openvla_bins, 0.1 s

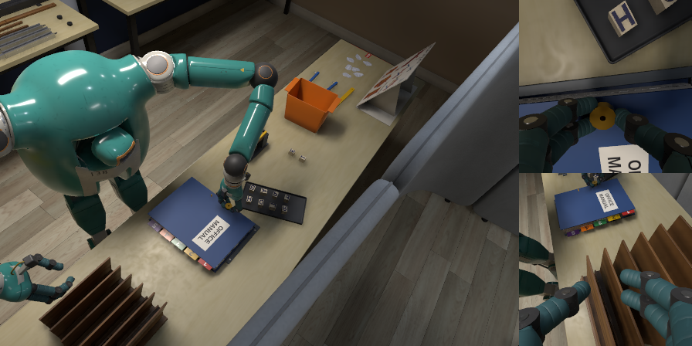R -469 242 851, 40 14 91, 60 71 -37, 29, tips 0 -24 145, 12 23 146, -12 23 146. L -108 119 1291, -15 61 78, 69 63 -36, 14, tips 0 16 144, 12 -16 146, -12 -15 146. Base. Camera 1152, 15 -60 -78

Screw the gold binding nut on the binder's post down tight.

128 128 128 128 128 128 59 128 128 128 128 128 128 128 128 128 128 128 128 121 155 164 0 128 128 128 128 128 128 128 128 128 128 128 128
